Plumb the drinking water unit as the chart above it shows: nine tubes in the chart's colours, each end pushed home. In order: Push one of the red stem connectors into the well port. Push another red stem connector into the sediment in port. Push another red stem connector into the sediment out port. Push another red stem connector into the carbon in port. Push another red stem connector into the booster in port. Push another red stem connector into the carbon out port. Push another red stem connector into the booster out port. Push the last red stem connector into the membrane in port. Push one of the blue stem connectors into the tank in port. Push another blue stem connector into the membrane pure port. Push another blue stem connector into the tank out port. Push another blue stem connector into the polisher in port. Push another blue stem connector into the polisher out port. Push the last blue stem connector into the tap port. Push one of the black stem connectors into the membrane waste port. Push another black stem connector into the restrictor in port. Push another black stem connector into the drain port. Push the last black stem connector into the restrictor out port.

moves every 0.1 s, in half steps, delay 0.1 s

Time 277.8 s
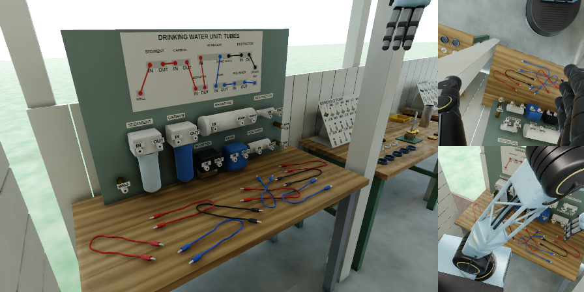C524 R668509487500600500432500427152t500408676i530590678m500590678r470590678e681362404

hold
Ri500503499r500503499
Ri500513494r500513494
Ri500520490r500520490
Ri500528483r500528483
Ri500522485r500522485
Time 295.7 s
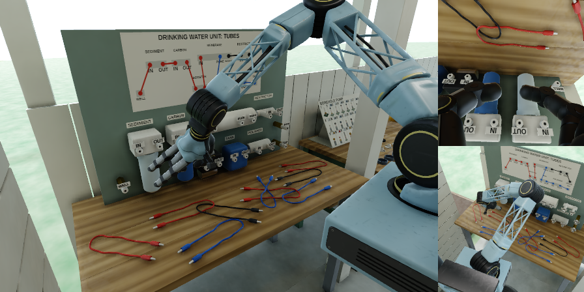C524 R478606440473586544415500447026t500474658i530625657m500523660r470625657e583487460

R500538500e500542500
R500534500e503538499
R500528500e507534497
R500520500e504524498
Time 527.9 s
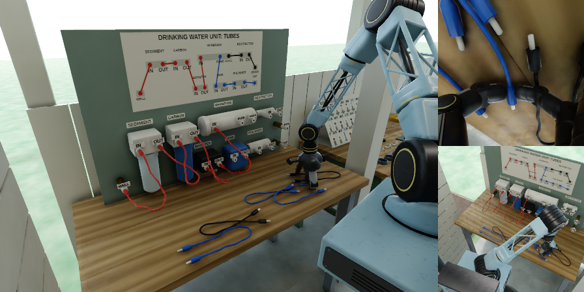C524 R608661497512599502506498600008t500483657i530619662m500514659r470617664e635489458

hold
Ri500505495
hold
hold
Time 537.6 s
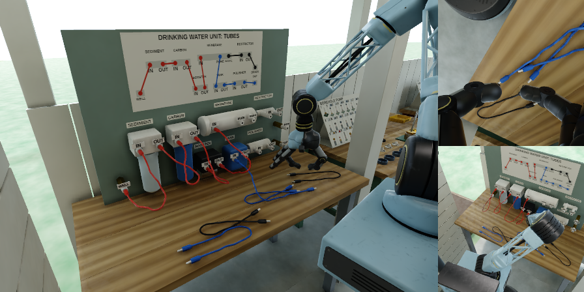C524 R589624472513599505410510543026t500474658i530624658m500523660r470625657e652471435

hold
R513516513500506500500
R527532525502514501500
R538544534502532504500e515526525
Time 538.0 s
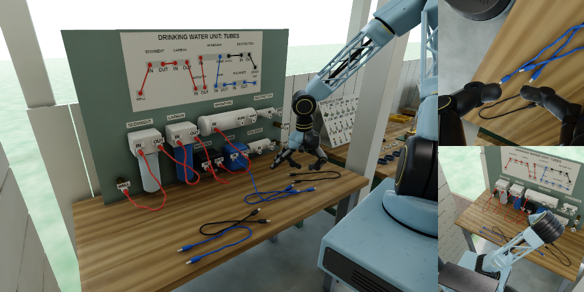C524 R592627475514599504412510547026t500474658i530624658m500523660r470625657e652473437

R539546536506548506500e513526524
R539546535508560507500e507522523
R539546535509562505500e501518522
R539546535510560503500e498520522
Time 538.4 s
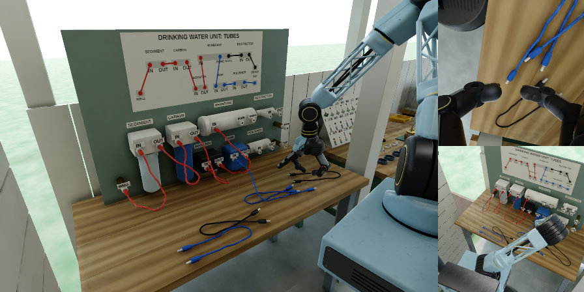C524 R599636481511599503432505574026t500474658i530624658m500523660r470625657e654477441

R538546534508552502500
R525546524506534501500
R513544513504518500500
R503530502
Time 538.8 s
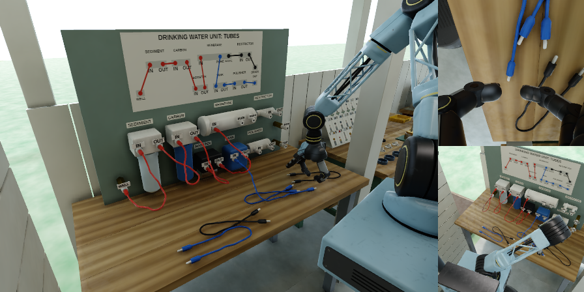C524 R605645487511599504459501591026t500474658i530624658m500523660r470625657e654482446

hold
hold
hold
hold
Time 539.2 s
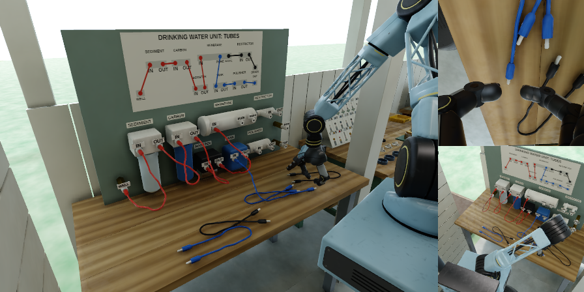C524 R605648487511599505460500592026t500474658i530624658m500523660r470625657e653484448

R492522498500506500500
R486542496499514502500e488530532
R486552496499514502500e488538539
R494546499502510501500e489534533
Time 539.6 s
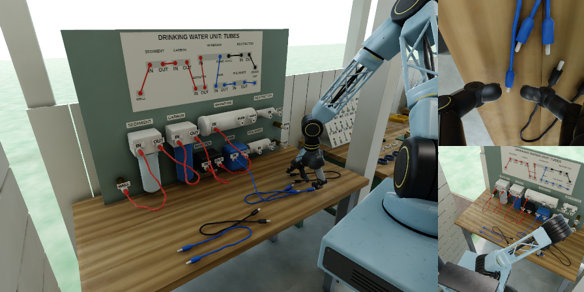C524 R603655487511599503466501594026t500474658i530624658m500523660r470625657e651489454

R497540498
R498534499
R499520502
Ri500502498
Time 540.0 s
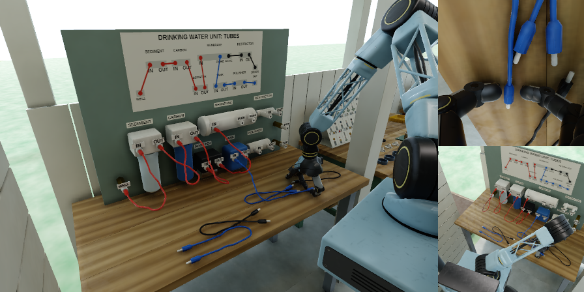C524 R603661487511599504468500595025t500475657i530624658m500523659r470625656e649493458

Rt500500501
Rt500499501i500500499
Rt500501500i500499501m500497500r500497503
Rt500505498i500497503m500491496r500495505
Rt500511496i500495505m500482492r500493506
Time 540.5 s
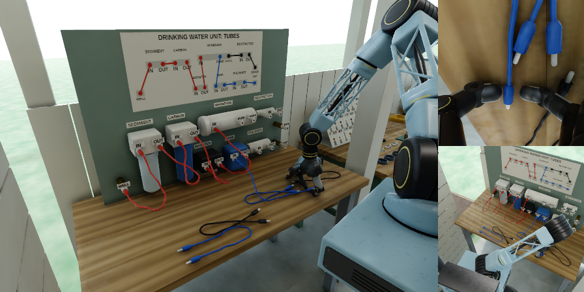C524 R603661487510599504468499595024t500475657i530623658m500522659r470624657e649493458

Rt500516493i500491508m500477487r500493506
Rt500514494i500490508m500482491r500492506
Rt500514494i500490508m500482491r500492506
Ri500491507m500480489r500492506
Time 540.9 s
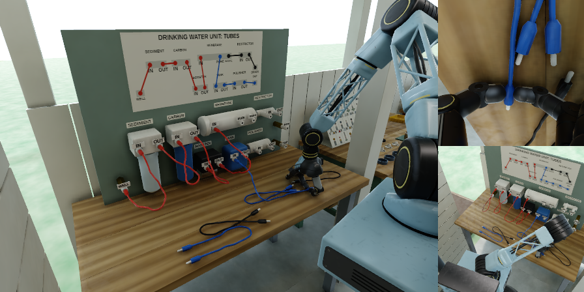C524 R603661487510599505469498595009t500481655i530622660m500513656r470618663e648493458

Rt500514494m500479488r500492505
Rt500514493m500478487r500492505
Rr500492505
R502506497t500514493i500492506m500477486r500492505
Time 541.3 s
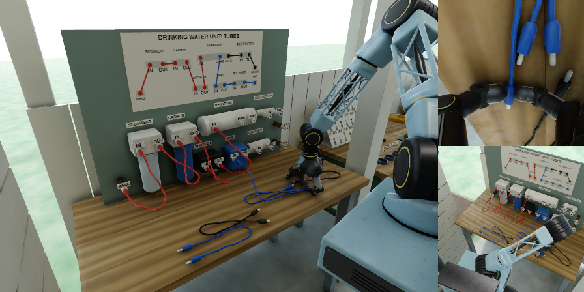C524 R603661487510599506468498595008t500482656i530620661m500513657r470610668e648492457

hold
Ri500506495r500507495
Ri500511490r500514489
Ri500513488r500514489
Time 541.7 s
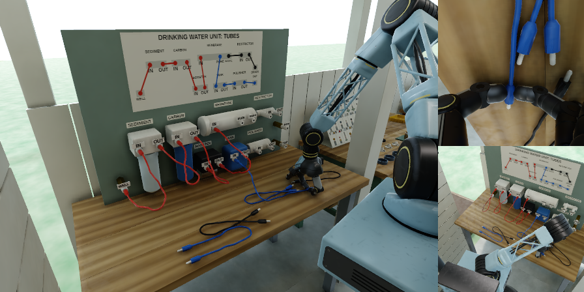C524 R603661487510599506468498595008t500483656i530621660m500514658r470612667e648492457

Ri500507493r500514488
Ri500499501r500507494
Ri500496504r500503498
Rr500499501
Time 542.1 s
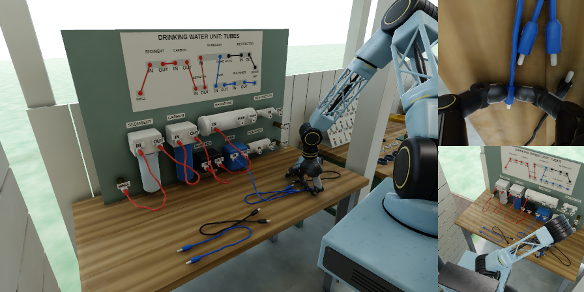C524 R603661487510599504468499595008t500483656i530629653m500514658r470627655e649493458

R501506498498500499500
hold
hold
R499478497500498500500
